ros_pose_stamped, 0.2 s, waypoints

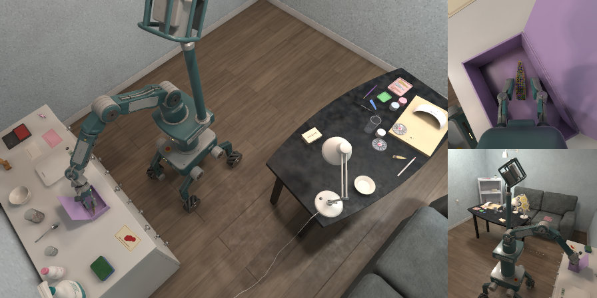R 690 78 824, 33 51 -80, 86 -51 2, 28. Base. Camera 516 921 2202, -32 -35 -88, -66 75 -5
pose: {position: {x: 0.6900, y: 0.0777, z: 0.8238}, orientation: {x: -0.823, y: -0.470, z: -0.282, w: 0.148}}
gripper: {position: 0.0278}
base: {forward: 0.0000, left: 0.0000, turn_left: 0.000}

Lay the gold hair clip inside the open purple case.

pose: {position: {x: 0.6900, y: 0.0727, z: 0.8565}, orientation: {x: -0.807, y: -0.495, z: -0.289, w: 0.140}}
base: {forward: 0.0000, left: -0.0002, turn_left: 0.000}
